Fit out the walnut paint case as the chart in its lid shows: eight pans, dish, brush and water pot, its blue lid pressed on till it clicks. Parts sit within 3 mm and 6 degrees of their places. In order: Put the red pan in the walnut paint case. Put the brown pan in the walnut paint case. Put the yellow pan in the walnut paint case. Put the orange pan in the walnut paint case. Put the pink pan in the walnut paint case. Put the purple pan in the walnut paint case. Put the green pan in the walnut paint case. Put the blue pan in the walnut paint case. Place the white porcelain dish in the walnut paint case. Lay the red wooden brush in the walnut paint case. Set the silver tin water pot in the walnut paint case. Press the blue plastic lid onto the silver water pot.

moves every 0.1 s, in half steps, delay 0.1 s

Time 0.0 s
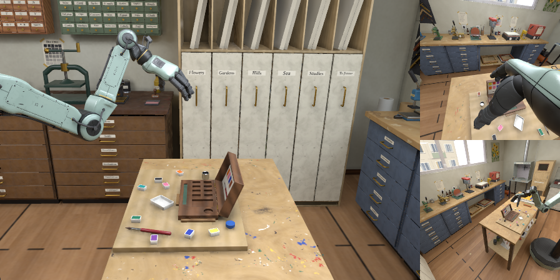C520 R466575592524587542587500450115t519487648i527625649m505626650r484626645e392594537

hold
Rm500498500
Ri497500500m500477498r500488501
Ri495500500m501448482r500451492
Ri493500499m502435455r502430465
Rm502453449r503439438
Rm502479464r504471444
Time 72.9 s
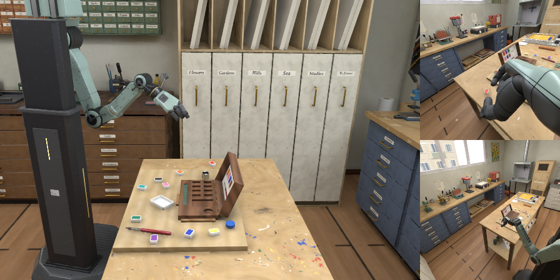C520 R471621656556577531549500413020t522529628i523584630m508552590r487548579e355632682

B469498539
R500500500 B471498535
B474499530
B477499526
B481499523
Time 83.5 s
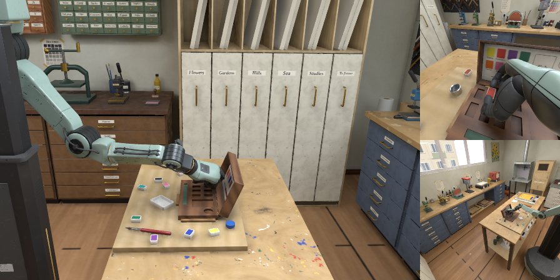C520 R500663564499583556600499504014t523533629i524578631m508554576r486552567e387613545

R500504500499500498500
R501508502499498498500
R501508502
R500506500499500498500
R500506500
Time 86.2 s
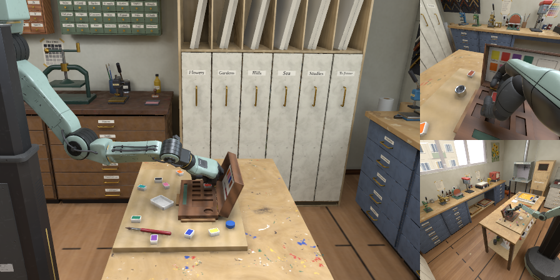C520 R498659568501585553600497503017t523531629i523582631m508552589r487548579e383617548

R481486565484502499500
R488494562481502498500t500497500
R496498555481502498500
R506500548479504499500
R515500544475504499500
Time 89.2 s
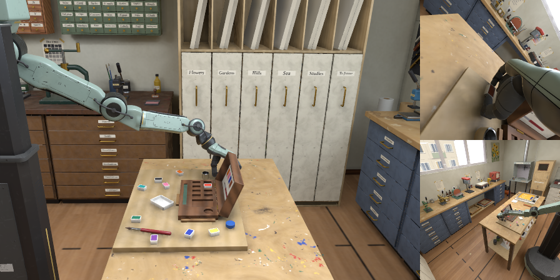C520 R520672593506598482600494498017t522531629i523581630m508553590r487548580e407589580

Rt500498499i500499499
Rt500501499i500497498m500500497r500501497
Rt501503498i501496498m500500496r500500496
hold
R501496497t500504499i501495499m500500496r500500497
R501490497499500498500m500500496r500500497
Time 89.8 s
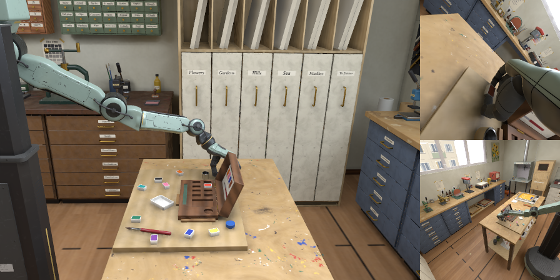C520 R520672593506598483600494498015t523532628i523579630m508553586r487548576e406589580

R493480499r500500497
R483472502m500500496r500501497
R476472501m500500496r500501497
R465474502
R456478502m500500497r500501497
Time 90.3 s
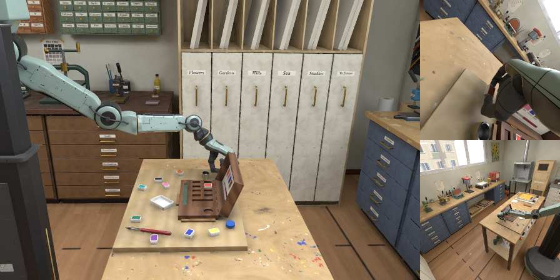C520 R517666593507598482600493498014t523532629i524579631m508553580r486549572e400599579

R453478501499498503500
R451480500m500501498r500501498
R438484497500498500500m500501498r500501498
R426490494
R422494487
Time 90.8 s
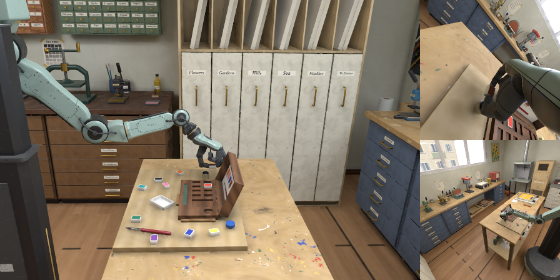C520 R503660593507598482600492499014t523533629i524579631m508553576r486551568e385613576

R423498480499498503500
R430500472
R440502465
R453502459499498503500
R464502451
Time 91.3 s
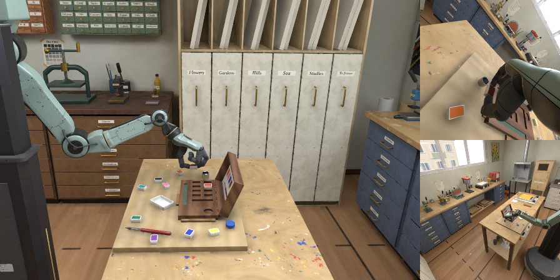C520 R483659587508598482600492500015t523533629i524579631m508554576r486551567e367626571

R477500444501498502500
R488500439
R501502430
R513500422498498501500
R524500417
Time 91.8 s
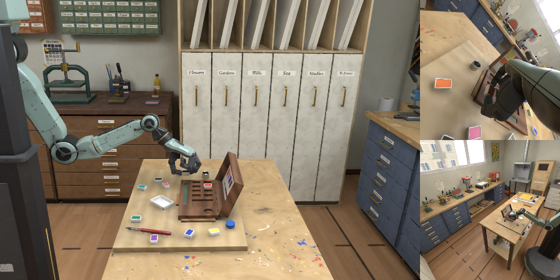C520 R477659571507598483600493502015t523533629i524579631m508554576r486551567e361629564

R534500412500498500500
R542506413
R543514421
R535518440
R521522465499498498500
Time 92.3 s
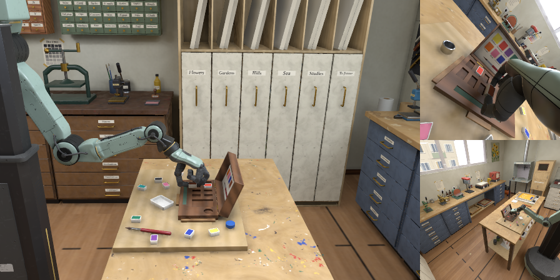C520 R487661548507598483600494504015t523533629i524579631m508554576r486551567e369626557

R508520485
R503512496
R500504500
hold
hold
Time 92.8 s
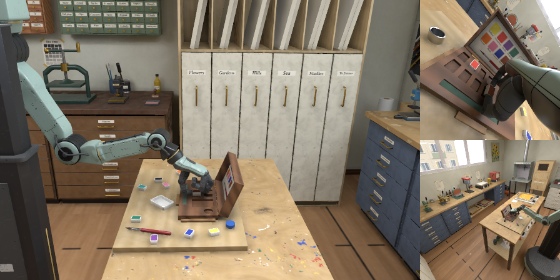C520 R490665543508598483600493505015t523533629i524579631m508554576r486551567e371625555

R498502501500504500500
R499504503501504502500
R499504503501502502500
R499504503
R498506501
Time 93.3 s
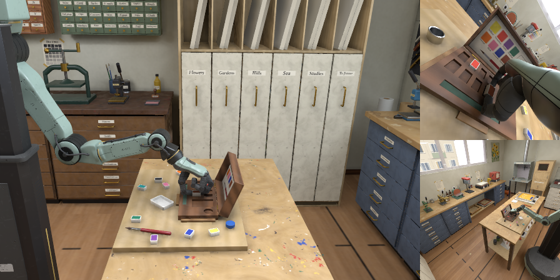C520 R489666543507598483600494503015t523533629i524579631m508554576r486551567e371624555

R500504500
R500504500
R500504500
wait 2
R500504500t500501500i500497499
R500506500t500501500i500499500
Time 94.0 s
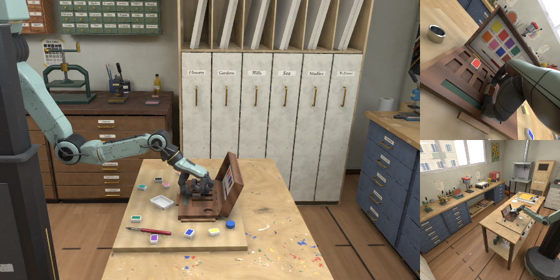C520 R489667543506598483600494503014t522533628i523579631m508554576r486551567e371625555

Rt500499500i500501500
hold
Rt500498500i500501500
Rt500498500i500501500
Rt500495501i500504500
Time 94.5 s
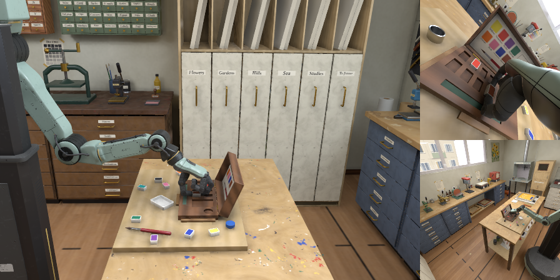C520 R489667543507598483600494503016t522532628i523580631m508554576r486551567e371625555

hold
Rt500495501i499504500
hold
R497502499i500499500
R499498498t500498501i500499500m500499514r500497512
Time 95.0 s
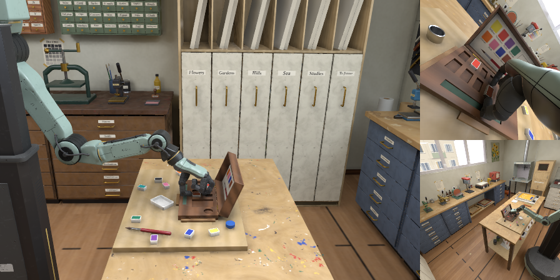C520 R490667543507598483600494503022t522528628i523585630m508554576r486551567e371624555

R498492492502500499500t500502500i500497499m500499513r500497511
R495484480509502500500t500505499i500496498m500500506r500499505
R492480462516504501500i501496499m500500496r500500497
R495476440525506501500t500500501i500502501m500500503r500500503
R497476426530510503500m500500505
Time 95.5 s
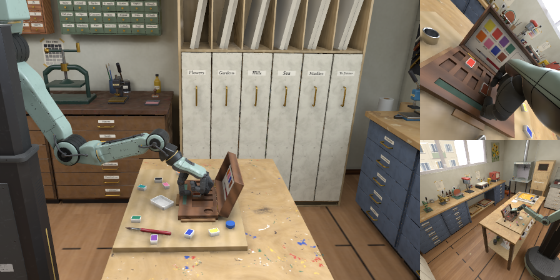C520 R489664539506599489600494501017t522531627i523580629m508553585r486549575e371624552

R506474421530510503500t500498501
R518474424528510502500t500502500i500496500
R528474430521510503500t500501500i500499500
R539474438517510503500t500503499i500497499m500500498r500500498
R550474444512510501500t500502500i500498500m500500501r500500499
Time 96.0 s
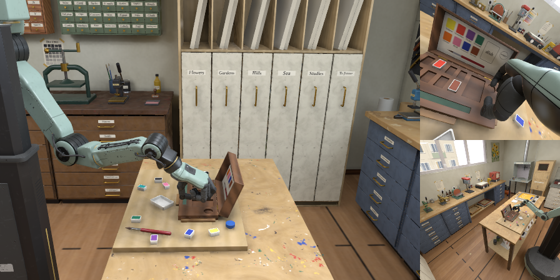C520 R491657519504599515600497491017t522530629i523581630m508553589r486548580e379617538

R556474450505510502500t500501500i500499500m500500501
R553476463501508502500t500502499i500497499m500500499r500500499
R542482477498506501500t500501500i500499500m500499500r500500501
R524490490497504499500i500499500m500500499
R510496497t500502500i500497500m500500498r500500498
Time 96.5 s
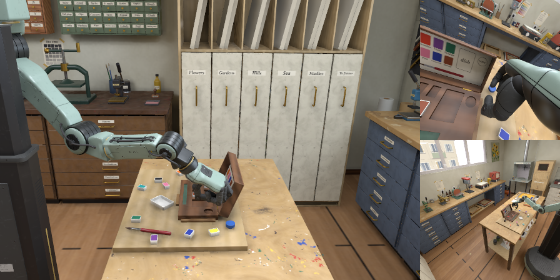C520 R505651507503598521599501483013t522533628i523579630m508552589r487548578e393602529

Rt500499500i500500501m500500501r500500501
Rt500500501r500500501
Rt500500501m500500502
Ri500501500
hold
R502498499
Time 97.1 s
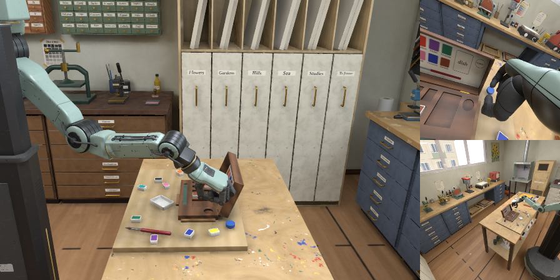C520 R506651507504598520598500482012t522534629i523579631m508552590r486548580e394601529

R501498497502502499500
R499498494504506498500
R496500491508512498500
R493500486512522496500
R493500481513528496500
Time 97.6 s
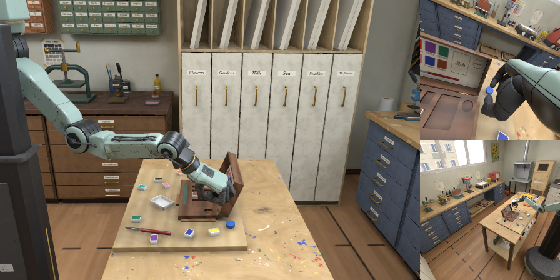C520 R506650506506597523597499477013t522534629i523579631m508552590r486548580e393602529

R491500478515530495500
R491500478517532494500
R491502478514534493500
R491500478512534492500
R489502478512534492500
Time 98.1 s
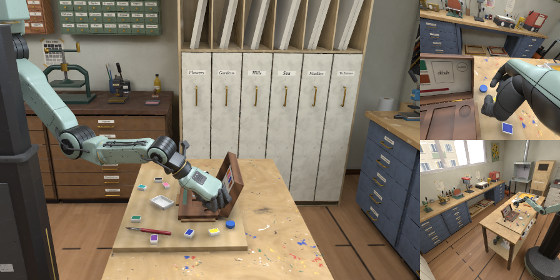C520 R505650500520592533586499449013t522534629i523579631m508552590r486548580e387608529

R489502478510532493500
R492500479509532491500
R492504479507534492500
R492510479505534493500
R492522479505532493500
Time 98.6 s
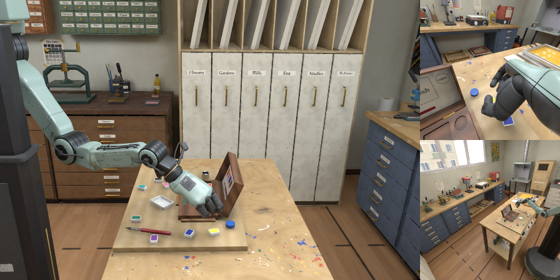C520 R503650494538587532565500424013t522534629i523579631m508552590r486548580e381614532

R492538479504532494500
R493548481503530496500
R495548485501526497500
R495540489501518497500
R497524495499510498500
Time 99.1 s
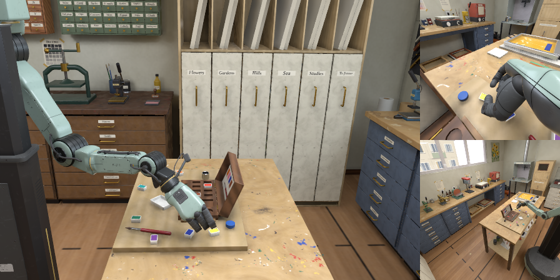C520 R501660488551583523541500409013t522534629i523579631m508552590r486548580e377617536

R499508498
R500502500
hold
hold
hold
R510508506
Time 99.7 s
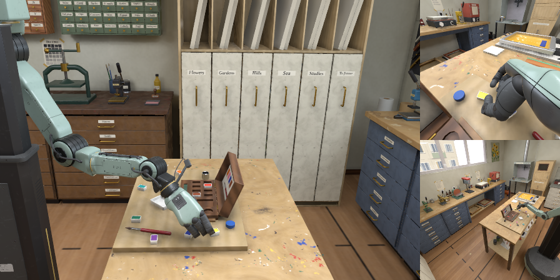C520 R501664487552583520537499407013t522534629i523579631m508552590r486548580e377618536

R521518512
R526522512500502500500
R520522508t500502500i500498500
R512514505t500505500i501495500
R501506502
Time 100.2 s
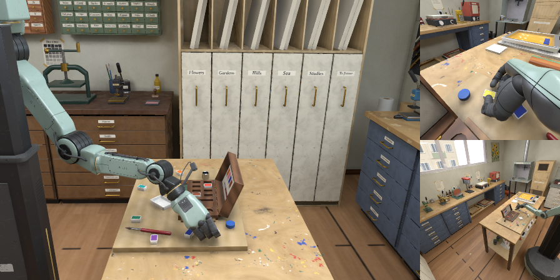C520 R506668490552583520536500407012t522534629i523579631m508552590r486548580e382615536

R498500501i501495500
Ri500497500
Rt500497499i500499499
Rt500499498i500498498m500500499r500500499
Rt500502498i500496498m500500496r500500496
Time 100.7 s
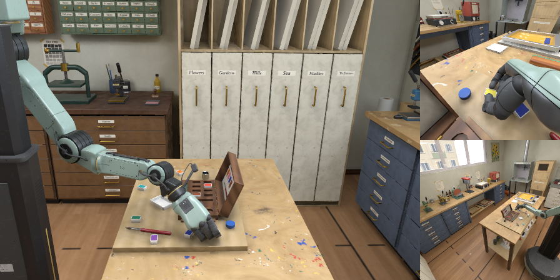C520 R506669490552583520536500407006t522538629i524574631m508552590r486548580e382614536

R500500500t500504498i500495498
Rm500500496r500500496
R499496498m500500496r500500497
R500488500m500500496r500500497
R498472510500502500500m500500496r500500497
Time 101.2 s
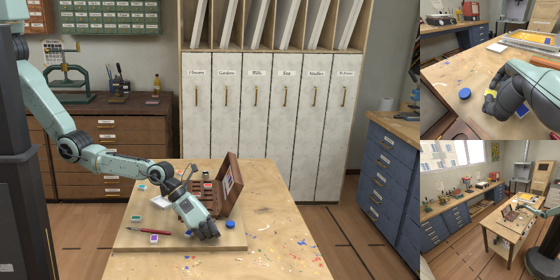C520 R506669490552583520536500407007t522537628i524573630m508552584r487548575e382614536

R497458526500504500500m500500496r500501497
R495452554500506500500
R493452577500508500500m500500496r500501497
R492466593500510500500
R491484603500512500500
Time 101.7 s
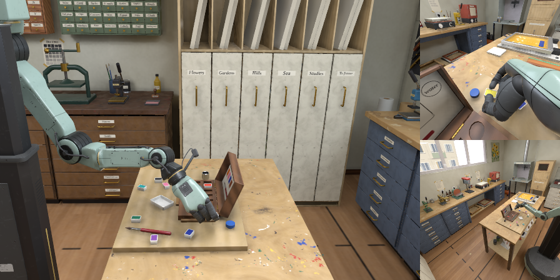C520 R505658501553583517532500405007t522537628i524573630m508552579r486549571e379618543

R491494607500512500500m500502499r500501498
R492498606501512502500
R492500606501512502500
R492502606500512500500
R491502607500510500500
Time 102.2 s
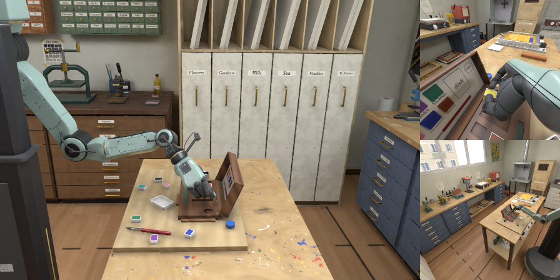C520 R503655529555583511520500402007t522537628i524573630m508554576r486551568e377621557

R491500607501510502500
R491500605501512502500
R491504605500512500500
R492512596500510500500
R493520581501508502500
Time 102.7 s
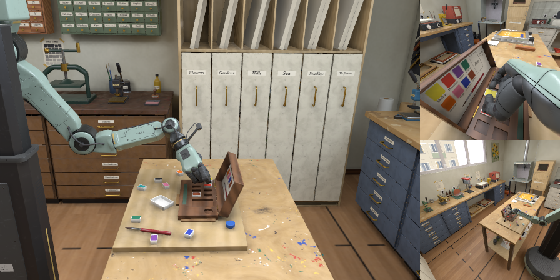C520 R501656558556583504509499400007t522537628i524573630m508554576r486551568e378620570

R496526555501506502500
R497528530
R499522512
R499510503
R500502500
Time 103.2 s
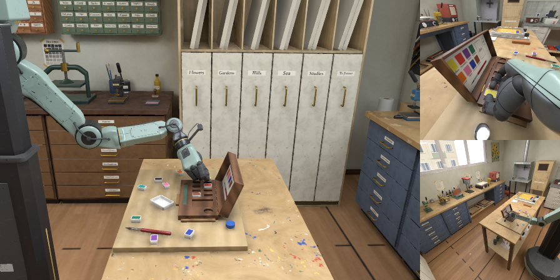C520 R500662571556583502504499400007t522537628i524573630m508554576r486551568e381617577

hold
hold
hold
R500502500501502502500
R501506502503504501500
R501506502
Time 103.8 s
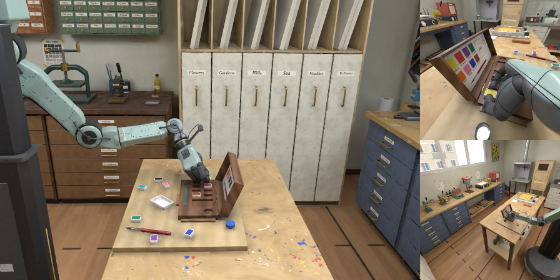C520 R500663571556583502503500400007t522537628i524573630m508554576r486551568e381617577

R500506500
R500506500
R500506500
R500506500
R500506500
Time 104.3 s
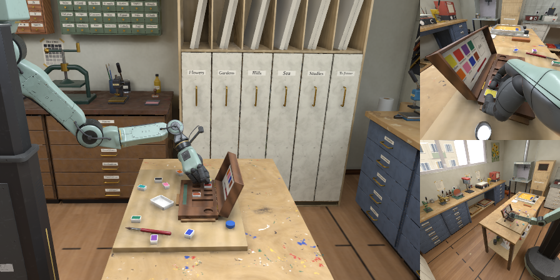C520 R500665572556583502502501400007t522537628i524573630m508554576r486551568e382616577

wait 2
Rt500503499i500496499r500501500
Rt500501500i500499500
R500502500t500499500i500501500r500499500
Rr500499500
Rt500499500i500502500
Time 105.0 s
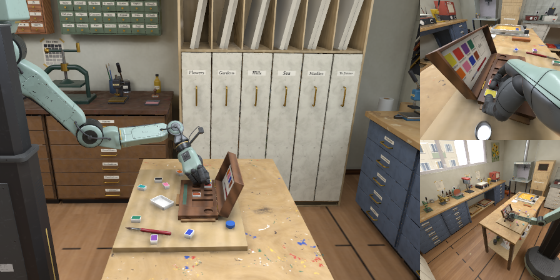C520 R500666572556583502502501400008t522536629i524573630m508554576r486551568e382616577

Rt500498500i500502500
R500500500t500499500i499503500
R500496500
R498488501t500501500i499502501
R493476504501498497500i500502501m500499503r500499503
R486468507500492496500m500498508r500499506
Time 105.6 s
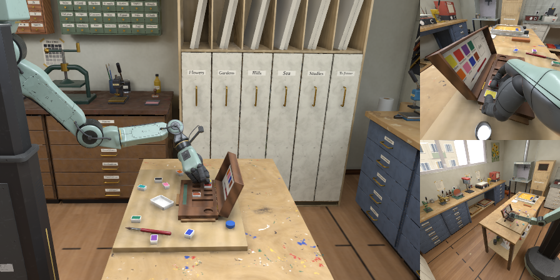C520 R500664572556583502503501400011t522535628i524576630m508554576r486550568e382616577

R472468516499486494500m500498509r500499506
R459472525501480493500t500498500i499502500m500499508r500499507
R448484530501476493500t500495500i499505500m500500506r500499506
R445494534500472496500t500493501i499507500r500500505
R444500536500470500500t500495500r500500503
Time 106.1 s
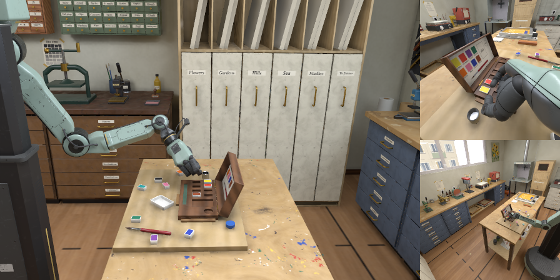C520 R490657579559580512520500402015t522532628i523580631m508552588r487548578e368625574

R443502535499472503500
R445502534496472506500m500500501
R446502536495472512500
R446510536492472515500
R447518533491472518500
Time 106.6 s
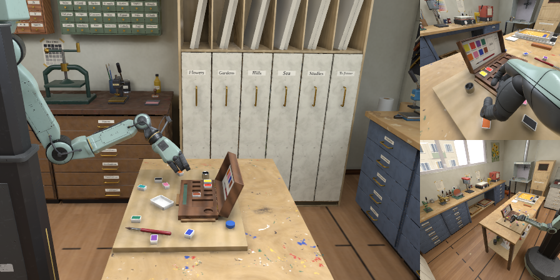C520 R474658589548584524546499411020t522529628i522584631m508552590r487548580e352632571

R454524529491476518500
R464526522492482515500
R479520512494488510500
R492512506
R497506504499498503500
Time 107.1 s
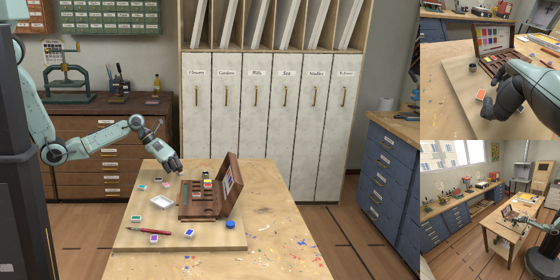C520 R464664595533591525561500420020t522529628i522584631m508552590r487548580e346633570

hold
hold
R510508506
R521516514
R524520517
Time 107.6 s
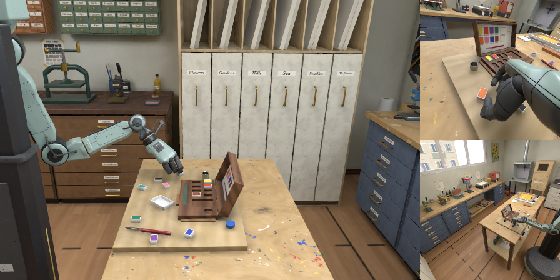C520 R465666597532591525561500421020t522529628i522584631m508552590r487548580e347633570

R521518514t500502500i500498500
R511512508t500505500i500495500
R503506501
Ri500495500
Ri500496500
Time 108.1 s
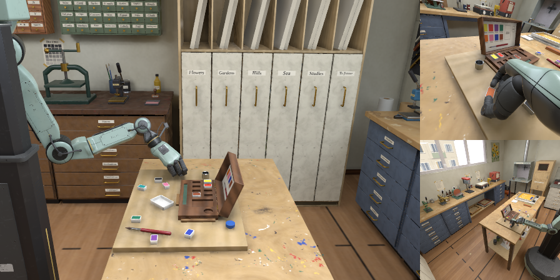C520 R469669599532591525561500421014t522533628i523580631m508552590r487548580e351632572

Rt500499500i500499500
Ri500498499m500500499r500500499
Rt501502499i501496498m500500496r500500497
Rr500500496
Rt501505498i501494498m500500496
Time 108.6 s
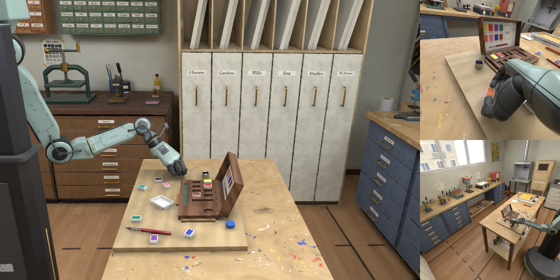C520 R469669599532591525561500421014t522532629i523578630m508552587r487548578e351632572

R499498498m500500496r500500497
R501494497t500504498m500500496r500500497
R503486501500498500500m500500496r500500497
R506478508500492500500m500500496r500501497
R510470520500484500500t499504498m500500496r500501497
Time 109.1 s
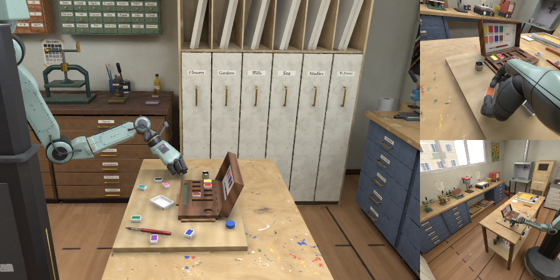C520 R469667599532591525562500422013t523533629i523578631m508552581r487548573e351632572

R514464529500478500500
R520462535500472500500m500501497r500501497
R522462540500466500500
R522462540500466500500
R521462539502468499500m500501499r500502498
